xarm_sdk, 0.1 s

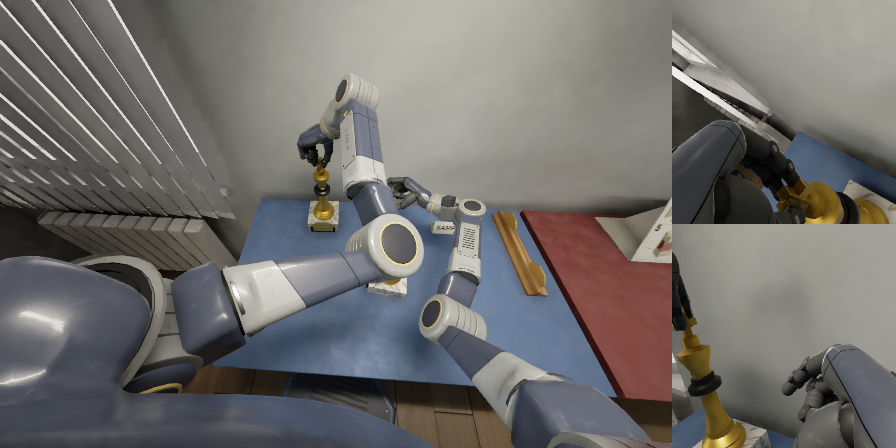R 611 5 959, -17 85 -50, 84 39 38, 39, tips 15 9 124, 15 84 125, 7 43 74, -10 40 66, -21 39 60. L 600 207 1062, 0 0 -100, -29 -96 0, 11, tips 15 -32 124, 24 -59 125, 6 -57 125, -10 -40 66, -21 -39 59. Base. Head 16 54. Camera 107 19 1475, 57 16 -81, 27 -96 0
right.set_servo_cartesian([611.3, 4.6, 959.2, 142.7, -51.5, 145.8])
right.set_gripper_position(349)
right.move_thumb(15.0, 9.4, 124.5)
right.move_index(15.4, 84.2, 125.4)
right.move_middle(6.6, 43.3, 74.3)
right.move_ring(-10.0, 40.5, 65.8)
right.move_little(-21.1, 38.9, 59.5)
left.set_servo_cartesian([600.4, 207.1, 1061.9, 179.9, 0.1, -16.7])
left.set_gripper_position(101)
left.move_thumb(15.5, -31.6, 124.3)
left.move_index(24.1, -59.4, 125.5)
left.move_middle(6.2, -56.6, 125.4)
left.move_ring(-9.5, -40.1, 65.5)
left.move_little(-20.9, -39.4, 59.4)
base.move(0.0, 0.0, 0.0)
head.move(15.5, 53.5)

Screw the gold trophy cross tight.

right.set_servo_cartesian([610.8, 4.5, 959.4, 142.6, -51.4, 145.8])
right.set_gripper_position(347)
right.move_thumb(15.1, 9.1, 124.5)
right.move_index(15.4, 84.4, 125.4)
right.move_middle(6.6, 43.3, 74.4)
right.move_little(-20.8, 39.0, 58.9)
left.set_servo_cartesian([601.1, 207.6, 1061.5, 179.9, 0.2, -38.2])
left.set_gripper_position(0)
left.move_thumb(16.5, -45.6, 120.3)
left.move_index(22.1, -53.4, 123.5)
left.move_middle(6.2, -51.6, 122.4)
left.move_ring(-9.5, -40.1, 64.5)
left.move_little(-20.9, -39.4, 58.4)
base.move(0.1, -0.1, 0.0)
